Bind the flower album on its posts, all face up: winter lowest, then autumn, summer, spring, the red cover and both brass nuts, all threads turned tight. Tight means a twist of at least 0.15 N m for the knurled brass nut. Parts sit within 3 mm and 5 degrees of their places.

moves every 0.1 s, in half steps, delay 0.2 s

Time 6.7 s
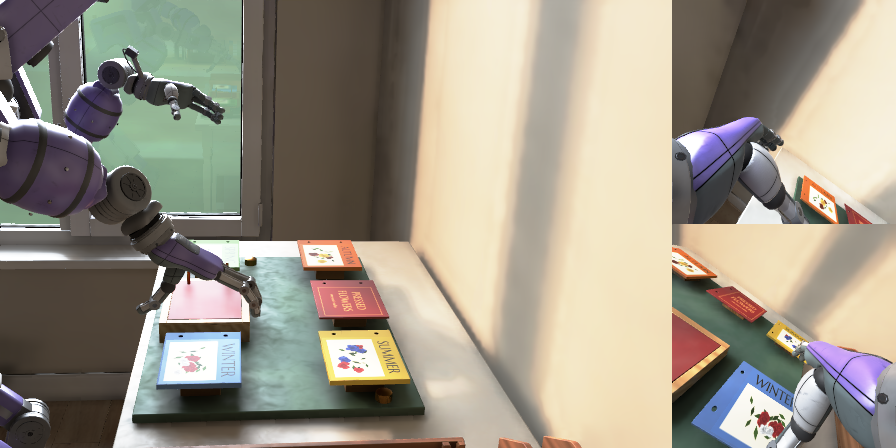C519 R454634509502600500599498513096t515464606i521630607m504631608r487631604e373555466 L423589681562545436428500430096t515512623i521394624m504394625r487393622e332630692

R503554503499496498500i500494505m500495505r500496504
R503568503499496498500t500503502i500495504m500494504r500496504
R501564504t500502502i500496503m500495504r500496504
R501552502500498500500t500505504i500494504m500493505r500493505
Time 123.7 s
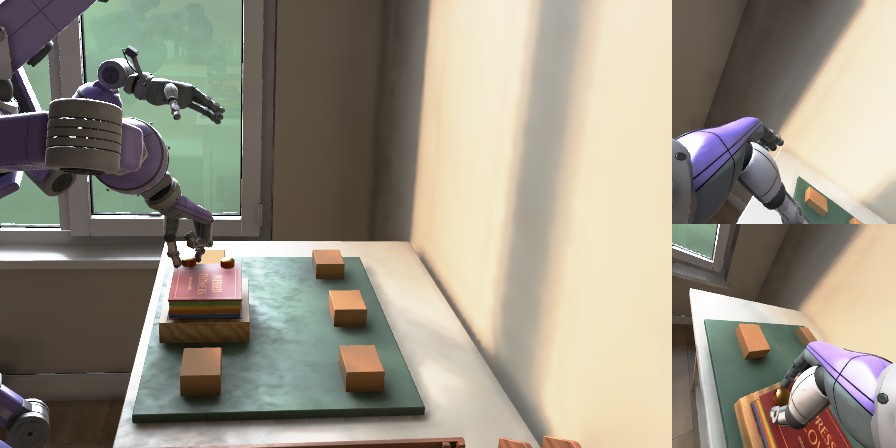C519 R435639582500600499564501577017t515525624i515569626m506543574r490540566e419565494 L423589681562545436428500430096t515512623i521394624m504394625r487393622e332630691

hold
hold
Rt500503500i500496500
Rt500505500i500494500
Rt500505500
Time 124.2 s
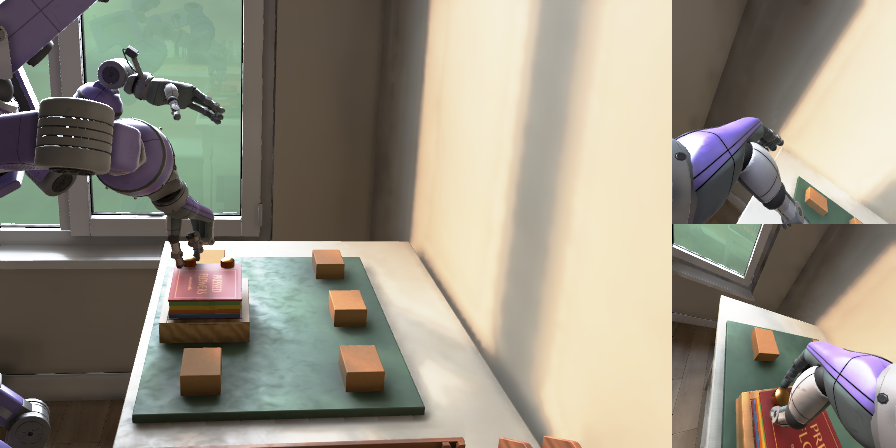C519 R436639582500600500551500586017t515525624i515569626m506543574r490540566e417564491 L423589681562545436428499430096t515512623i521394624m504394625r487393622e332630691

Rt500506499i500494498m500500499r500500499
Rt501511497i502489496m500500497r500500497
Rt501512496i502488496
Rt501511497m500500497r500500497
Rt501514496i502485496m500500497r500500497
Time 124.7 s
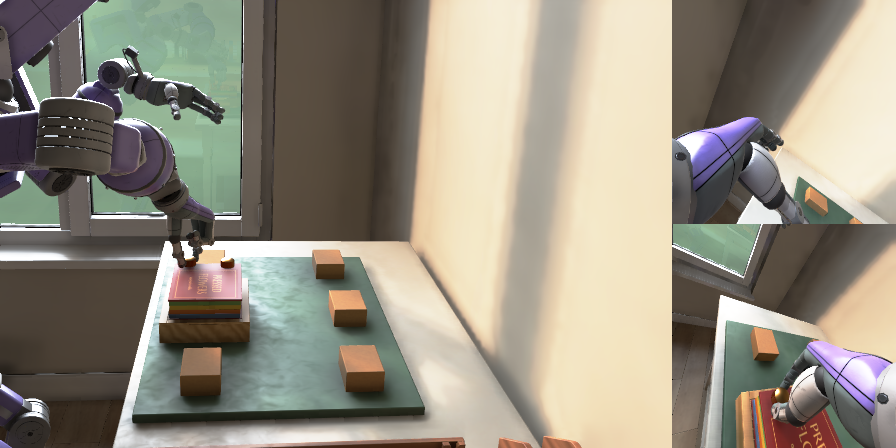C519 R436639582500600500551500586010t515529624i515564625m506543573r490540564e417564491 L423589681562545436428500430096t515512623i521394624m504394625r487393622e332630691

R500500500500506500500t501516496i502484495m500500497
R498500501500540500500m500500497r500500497e510528505
R500500500500580500500t501514496i502486496m500500497r500500497e527542520
R502500499500602500500t502512496i502487496m500500497
R500500500500606500500t502510497i501489497m500500497r500501497
